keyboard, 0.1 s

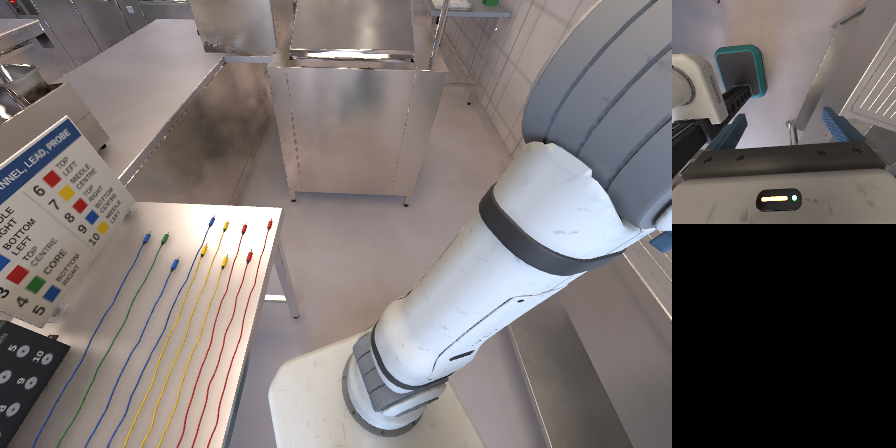R 510 307 243, 0 100 0, 94 0 34, 110. Base. Head -20 50. Camera 689, 0 77 64, 100 0 0

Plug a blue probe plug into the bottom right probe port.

> a1 w1 B 1 3 3.7
